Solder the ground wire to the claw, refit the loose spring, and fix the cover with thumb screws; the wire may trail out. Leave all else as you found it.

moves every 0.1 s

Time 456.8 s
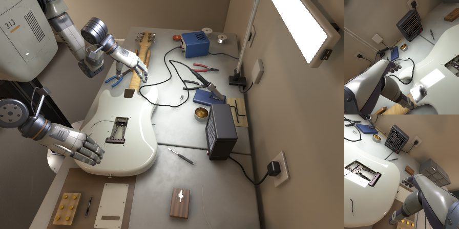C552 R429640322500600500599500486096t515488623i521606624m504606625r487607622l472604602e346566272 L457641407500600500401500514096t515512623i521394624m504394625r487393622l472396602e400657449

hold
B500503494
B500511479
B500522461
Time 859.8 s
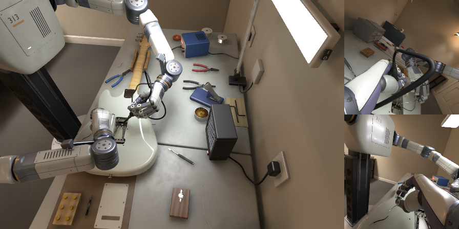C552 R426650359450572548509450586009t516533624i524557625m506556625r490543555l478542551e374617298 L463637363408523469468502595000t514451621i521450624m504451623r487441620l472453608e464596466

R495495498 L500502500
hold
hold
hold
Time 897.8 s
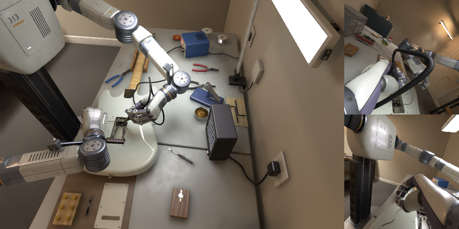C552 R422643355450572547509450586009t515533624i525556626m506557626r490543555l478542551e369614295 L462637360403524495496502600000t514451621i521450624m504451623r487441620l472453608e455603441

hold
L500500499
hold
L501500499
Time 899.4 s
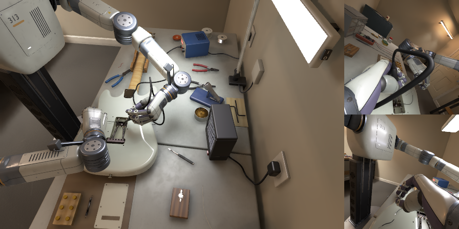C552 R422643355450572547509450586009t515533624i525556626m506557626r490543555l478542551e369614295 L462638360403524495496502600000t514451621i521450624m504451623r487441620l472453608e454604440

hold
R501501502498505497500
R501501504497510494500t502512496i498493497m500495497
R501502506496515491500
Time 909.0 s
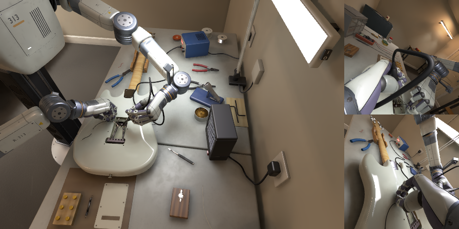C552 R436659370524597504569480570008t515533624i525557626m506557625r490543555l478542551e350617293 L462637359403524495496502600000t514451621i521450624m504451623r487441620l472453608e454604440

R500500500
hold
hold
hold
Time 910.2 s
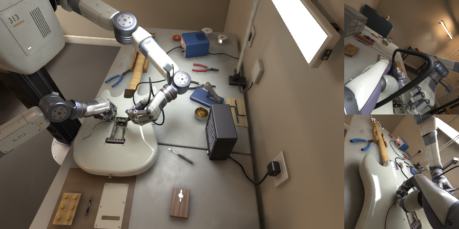C552 R436659370524597504569480570008t515533624i525557626m506557625r490543555l478542551e350617293 L462638359403524495496502600000t514451621i521450624m504451623r487441620l472453608e454604440

hold
hold
R501500500
hold
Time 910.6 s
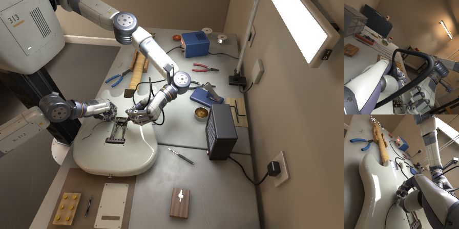C552 R436659370524597504569480570008t515533624i525557626m506557625r490543555l478542551e350617293 L462638359403524495496502600000t514451621i521450624m504451623r487441620l472453608e454604440

R502500499
hold
hold
R501501500
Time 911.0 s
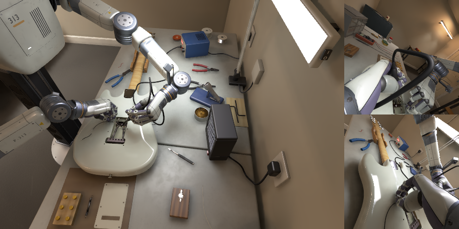C552 R437659370524597505569480570008t515533624i525557626m506557625r490543555l478542551e350617293 L462638359403524495496502600000t514451621i521450624m504451623r487441620l472453608e454604440

hold
R501500500
hold
hold
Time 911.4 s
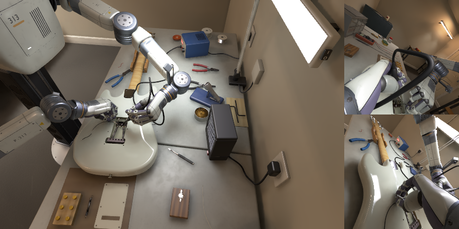C552 R437659370524597504569480570008t515533624i525557626m506557625r490543555l478542551e351618293 L462638359403524495496502600000t514451621i521450624m504451623r487441620l472453608e454604440

hold
hold
L500499500
L500498500
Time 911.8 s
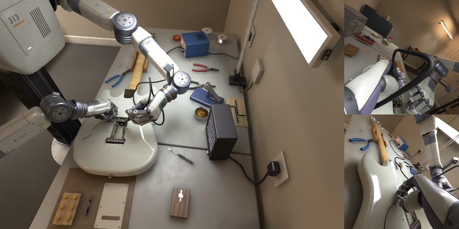C552 R437659370524597504569480570008t515533624i525557626m506557625r490543555l478542551e351618293 L462637359403524495496502600000t514451621i521450624m504451623r487441620l472453608e454604440

hold
L500498500
hold
L500499501
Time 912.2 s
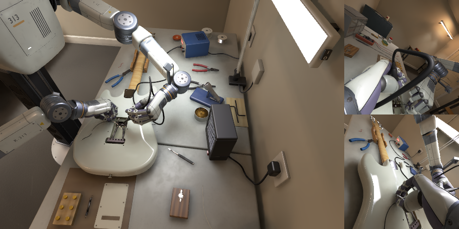C552 R437659370524597504569480570008t515533624i525557626m506557625r490543555l478542551e351618293 L462637359403524495496502600000t514451621i521450624m504451623r487441620l472453608e454603440

hold
hold
L500500501
hold
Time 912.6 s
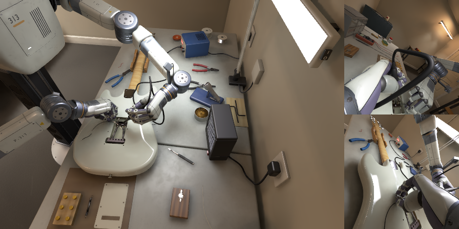C552 R437659370524597504569480570008t515533624i524557626m506557625r490543555l478542551e351618293 L462637360403524495496502600000t514451621i521450624m504451623r487441620l472453608e455603441

hold
hold
hold
hold
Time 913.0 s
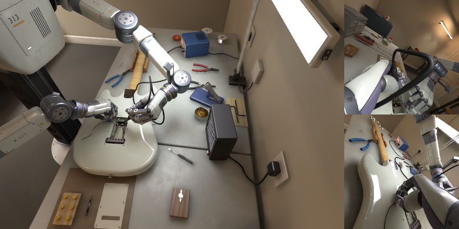C552 R437659370524597504569480570008t515533624i525557626m506557625r490543555l478542551e351618293 L462637360403524495496502600000t514451621i521450624m504451623r487441620l472453608e455603441

L500501499
hold
hold
hold
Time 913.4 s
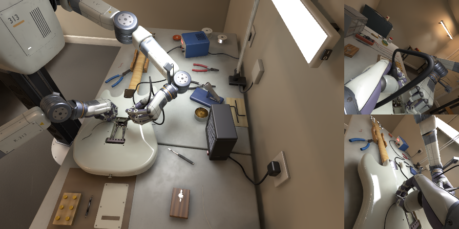C552 R437659370524597504569480570008t515533624i525557626m506557625r490543555l478542551e351618293 L462637360403524495496502600000t514451621i521450624m504451623r487441620l472453608e454603440

L499501500
hold
L500501500
hold
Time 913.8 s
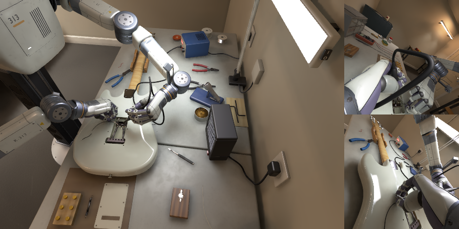C552 R437659370524597504569480570008t515533624i525557626m506557625r490543555l478542551e351618293 L462637360403524495496502600000t514451621i521450624m504451623r487441620l472453608e454603441

hold
hold
hold
hold
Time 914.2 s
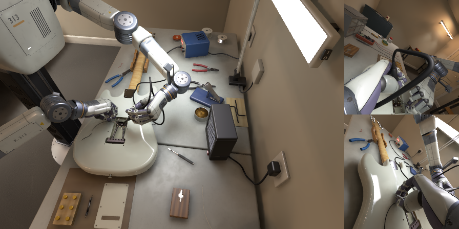C552 R437659370524597504569480570008t515533624i525557626m506557625r490543555l478542551e351618293 L462637360403524495496502600000t514451621i521450624m504451623r487441620l472453608e454603440

hold
L499501500
hold
hold
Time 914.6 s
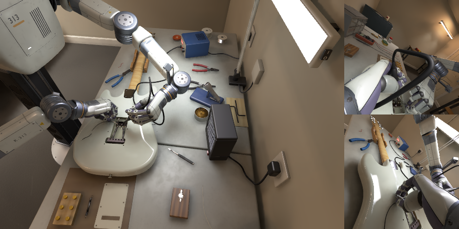C552 R437659370524597504569480570008t515533624i525557626m506557625r490543555l478542551e351618293 L462638360403524495496502600000t514451621i521450624m504451623r487441620l472453608e454604441

hold
hold
R500499500
R500497499
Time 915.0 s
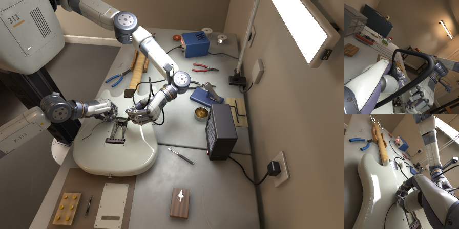C552 R437659370524597504569480570008t515533624i525557626m506557625r490543555l478542551e351618293 L462638360403524495496502600000t514451621i521450624m504451623r487441620l472453608e454604441

R499491499
R496486497501498501500
R488484492504493504500
R480486486507488507500
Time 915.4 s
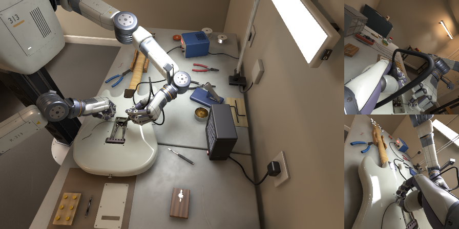C552 R436655369522597507567480572009t515533624i524557626m506557625r490543555l478542551e350614291 L462638360403524495496502600000t514451621i521450624m504451623r487441620l472453608e454604441

R475487481509486509500
R475488480510485509500
R481489483511485509500
R488491488511484509500
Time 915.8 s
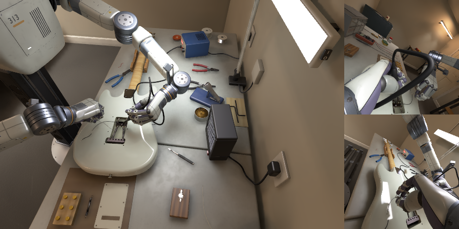C552 R426651362509597521555477580008t515533624i524557626m506557625r490543555l478542551e343603287 L462638360403524495496502600000t514451621i521450624m504451623r487441620l472453608e454604441

R495493492511484509500
R498494493511483509500
R499495493511484509500
R499494494511484510500
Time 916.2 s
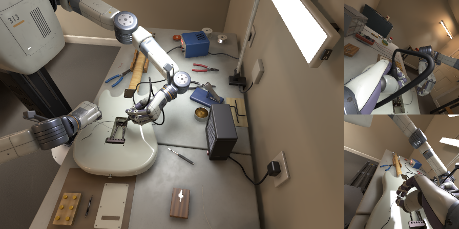C552 R424648360492593535540471587008t515533624i524557626m506557625r490543555l478542551e347606288 L462638360403524495496502600000t514451621i521450624m504451623r487441620l472453608e454604441

R500495494510484510500
R500495494510484509500
R500495494510484509500
R499495494511484509500
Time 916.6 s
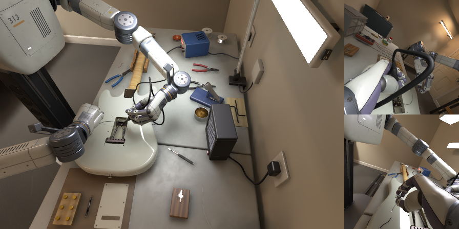C552 R423646358474586544526462589008t515533624i524557626m506557625r490543555l478542551e355612291 L462638360403524495496502600000t514451621i521450624m504451623r487441620l472453608e454603441

R500496495511484509500
R502500496510484509500
R506506501508486508500
R509511505507488507500
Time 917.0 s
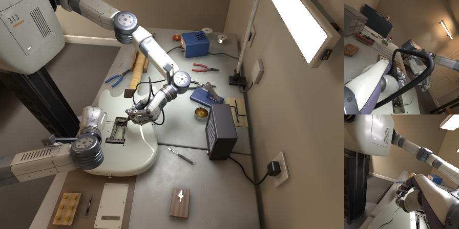C552 R423645356455576548513453587008t515533624i524557626m506557625r490543555l478542551e366617295 L462638360403524495496502600000t514451621i521450624m504451623r487441620l472453608e454603441

R507509505504493504500
hold
hold
hold
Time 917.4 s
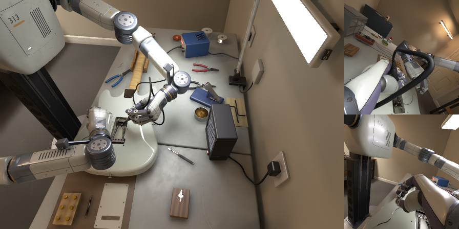C552 R425647358450572548509450586008t515533624i524557626m506557625r490543555l478542551e371620299 L462638360403524495496502600000t514451621i521450624m504451623r487441620l472453608e454603441

hold
hold
hold
L500499500
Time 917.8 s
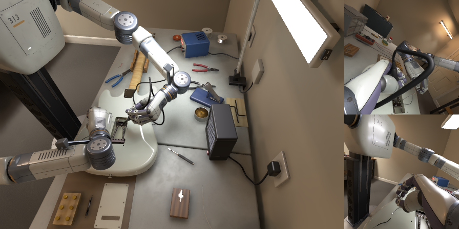C552 R425647358450572547509450586008t515533624i524557626m506557625r490543555l478542551e371620298 L462638360403524495496502600000t514451621i521450624m504451623r487441620l472453608e454604441

L500498500
L500497500
L500498501
L500499502
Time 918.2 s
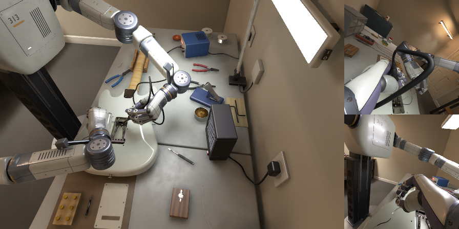C552 R425647358450572547509450586008t515533624i524557626m506557625r490543555l478542551e371620298 L462637360403524495496502600000t514451621i521450624m504451623r487441620l472453608e455603441

hold
L500500502
L500501502
hold
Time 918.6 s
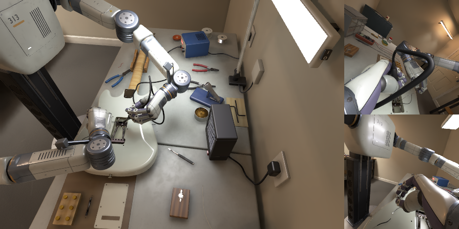C552 R425647358450572547509450586008t515533624i524557626m506557625r490543555l478542551e371620298 L462637361403524495496502600000t514451621i521450624m504451623r487441620l472453608e455603442

L500502501
L500502500
L499502499
hold
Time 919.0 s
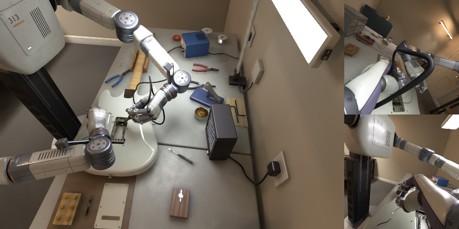C552 R425647358450572547509450586008t515533624i524557626m506557625r490543555l478542551e371620298 L462638361403524495496502600000t514451621i521450624m504451623r487441620l472453608e455603442

hold
L500500499
hold
hold
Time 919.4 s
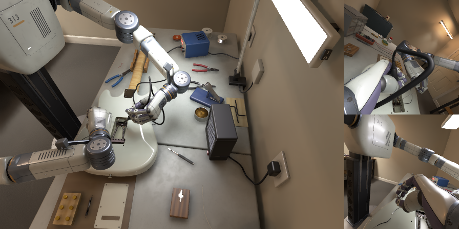C552 R425647358450572547509450586008t515533624i524557626m506557625r490543555l478542551e371620298 L462638360403524495496502600000t514451621i521450624m504451623r487441620l472453608e455603442

hold
hold
hold
hold
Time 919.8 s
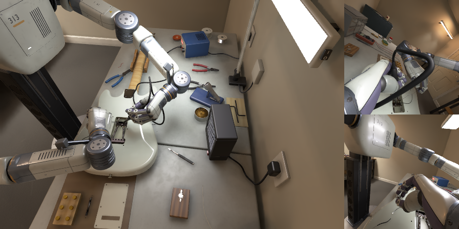C552 R425647358450572547509450586008t515533624i524557626m506557625r490543555l478542551e371620298 L462638360403524495496502600000t514451621i521450624m504451623r487441620l472453608e455603442

hold
hold
hold
hold
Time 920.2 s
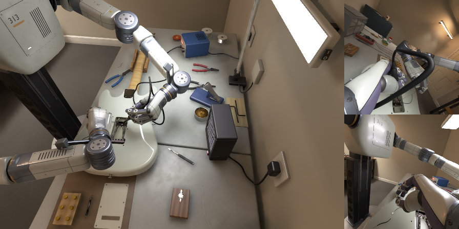C552 R425647358450572547509450586008t515533624i524557626m506557625r490543555l478542551e371620298 L462638360403524495496502600000t514451621i521450624m504451623r487441620l472453608e455603442

R502504501
R505508502 L500501499
R506510503
R506509502
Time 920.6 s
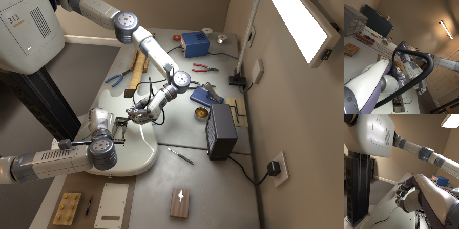C552 R426649358450572548509450586008t515533624i524557626m506557625r490543555l478542551e373621300 L462638360403524495495502600000t514451621i521450624m504451623r487441620l472453608e455604441

R505507502
R504505501
R503503501
R503502501
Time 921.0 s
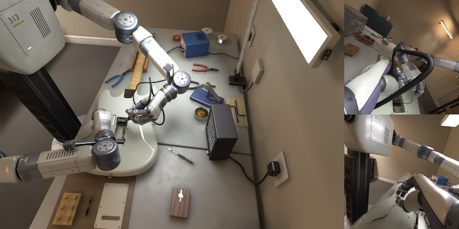C552 R428651359450572548509450586008t515533624i524557626m506557625r490543555l478542551e374622301 L462638360403524495496502600000t514451621i521450624m504451623r487441620l472453608e455604441

R503502501
R503501501
R502501501
hold
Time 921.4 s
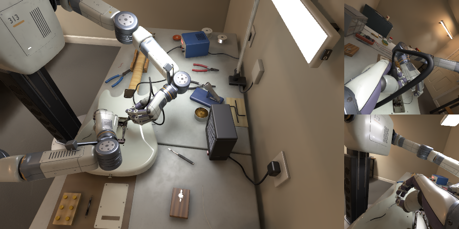C552 R429652359450572547509450586008t515533624i524557626m506557625r490543555l478542551e375622302 L462638360403524495496502600000t514451621i521450624m504451623r487441620l472453608e455604441

hold
hold
hold
hold
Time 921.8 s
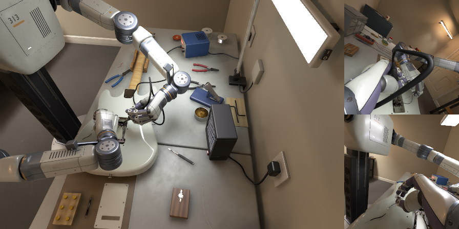C552 R429652359450572547509450586008t515533624i524557626m506557625r490543555l478542551e375622302 L462638360403524495496502600000t514451621i521450624m504451623r487441620l472453608e455604441

hold
hold
hold
hold
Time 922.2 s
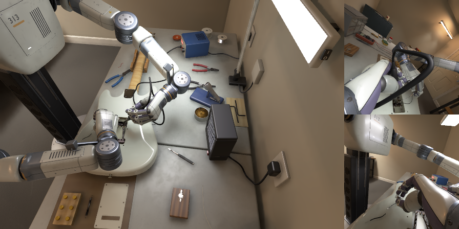C552 R429652359450572547509450586008t515533624i524557626m506557625r490543555l478542551e375622302 L462638360403524495496502600000t514451621i521450624m504451623r487441620l472453608e455604441

R501500500
hold
hold
R500501500
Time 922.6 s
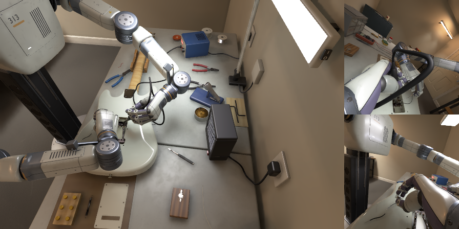C552 R429652359450572547509450586008t515533624i524557626m506557625r490543555l478542551e375622302 L462638360403524495496502600000t514451621i521450624m504451623r487441620l472453608e455604441

R501501500e502497499
hold
hold
hold
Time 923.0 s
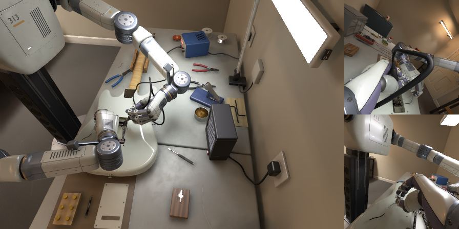C552 R429652359450572547509450586008t515533624i524557626m506557625r490543555l478542551e376621302 L462638360403524495496502600000t514451621i521450624m504451623r487441620l472453608e455604441

hold
hold
hold
hold
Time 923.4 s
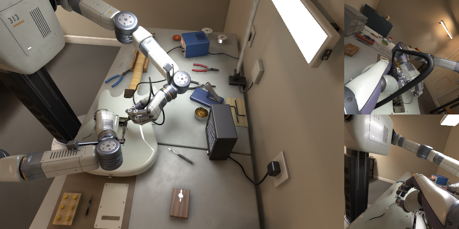C552 R429652359450572547509450586008t515533624i524557626m506557625r490543555l478542551e376621301 L462638360403524495496502600000t514451621i521450624m504451623r487441620l472453608e455604441

hold
hold
hold
hold
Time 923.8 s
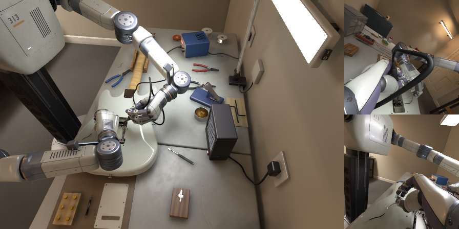C552 R429652359450572547509450586008t515533624i524557626m506557625r490543555l478542551e376621301 L462638360403524495496502600000t514451621i521450624m504451623r487441620l472453608e455604441

hold
hold
hold
hold
